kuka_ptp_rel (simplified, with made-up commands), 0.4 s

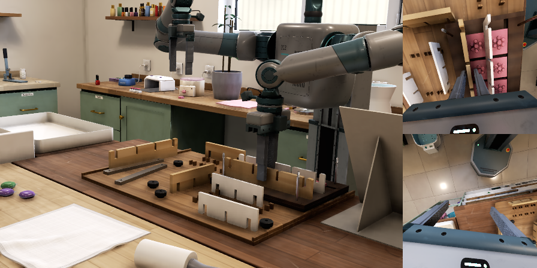R joints 91 46 -60 123 -71 115 -98, 468 -231 273, 0 0 -100, 0 100 0, 128. L joints 109 66 -121 111 -88 75 -29, 530 429 61, 0 0 -100, -94 -33 0, 25. Torso joints 704. Base. Camera 1249 1432 425, -46 -87 -21, -89 46 3

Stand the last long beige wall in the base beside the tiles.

L: PTP_REL {A1 2.17, A2 0.07, A3 1.27, A4 0.17, A5 1.86, A6 2.81, A7 -0.18}
